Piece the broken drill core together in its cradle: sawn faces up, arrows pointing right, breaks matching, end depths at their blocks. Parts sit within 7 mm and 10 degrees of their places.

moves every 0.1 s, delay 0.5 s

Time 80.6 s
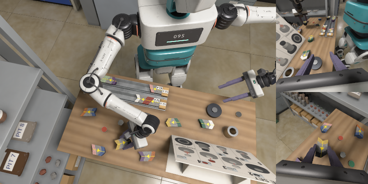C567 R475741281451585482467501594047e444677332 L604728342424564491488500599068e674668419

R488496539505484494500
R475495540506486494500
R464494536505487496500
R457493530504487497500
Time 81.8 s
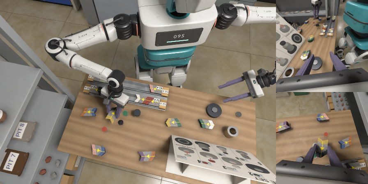C567 R457735317484594470412501548047e405668371 L604728342424564491488500599068e674668419

R483499501497482501500
R489499502497481501500
R493499503497481500500e504502522
R496499504498482500500
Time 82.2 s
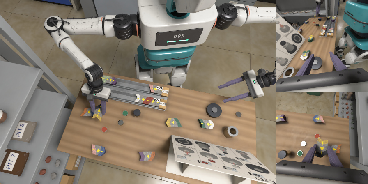C567 R440734319492593464403500522047e399666400 L604728342424564491488500599068e674668419

R499499505498482500500
R503500507498481500500
R505501508497481499500
R507501510497481499500
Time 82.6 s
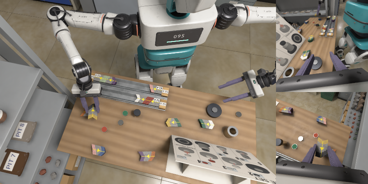C567 R433734320502591459400500494047e400664414 L604728342424564491488500599068e674668419

R507501512498482499500
R509501514499482499500e503504509
R510502516498481499500e503507510
R511503518498481499500
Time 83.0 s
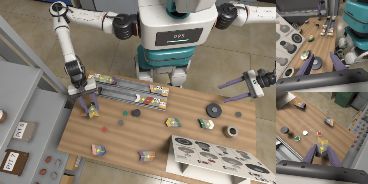C567 R433734322515590458406500466047e401665421 L604728342424564491488500599068e674668419

R511503520499481499500
R511504521499481499500
R511504522499481499500
R511505524499482499500
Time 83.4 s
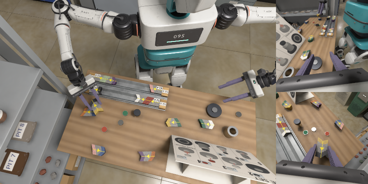C567 R437735328528588462419501441047e403665426 L604728342424564491488500599068e674668419

R510506525499482499500
R509506525500482499500e503504507
R507505523500485499500
R505505519500487499500
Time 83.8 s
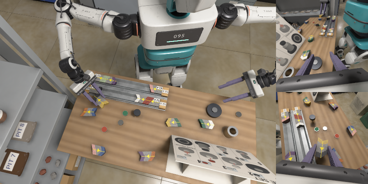C567 R441737337540587470439500420047e404667431 L604728342424564491488500599068e674668419

R505505517500489499500
R504505514500491499500
R502503509
R500500503500498500500
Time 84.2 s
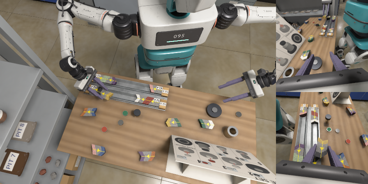C567 R446740348548586481463500407047e406668434 L604728342424564491488500599068e674668419

hold
hold
R500509500
R500517500
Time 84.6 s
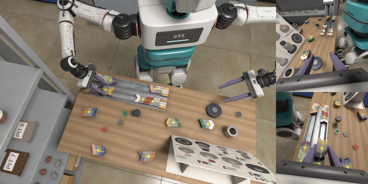C567 R448742355552585488478500403047e407668436 L604728342424564491488500599068e674668419

R499519500e498503495
R498516501e499504496
R498511501e499502497
R499506500500500500521e499500498
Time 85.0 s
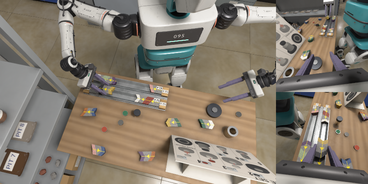C567 R447742355552585489479500402047e407668436 L604728342424564491488500599068e674668419

R500503500e499500499
Re500501500
hold
hold
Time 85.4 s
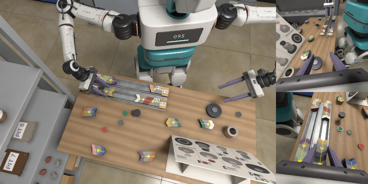C567 R447750355552585489479500402047e406669434 L604728342424564490488500599068e674668419

hold
hold
R501490500
R505479499
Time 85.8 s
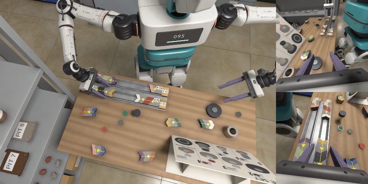C567 R447751355552585489479500402068e406669433 L604728342424564490488500599068e674668419

R518474493
R532475486
R542480482e490501476
R547485480500500500500e487502467
R549488478500500501500e486502455
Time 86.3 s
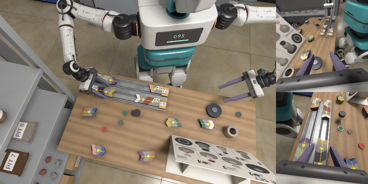C567 R447750355552585489479500402068e406669434 L604728342424564491488500599068e674668419

R550491478
R550493478500500502500
R550495479501500503500
R550495479501500503500
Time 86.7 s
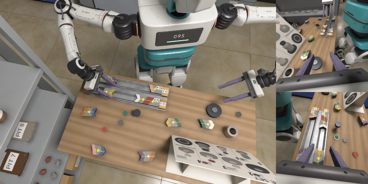C567 R460739350551585489479500402068e404668428 L604728342424564491488500599068e674668419

R549496478501499504500
R549498478501499505500e527495419
R549499478501499506500e537491424
R549500478501498506500
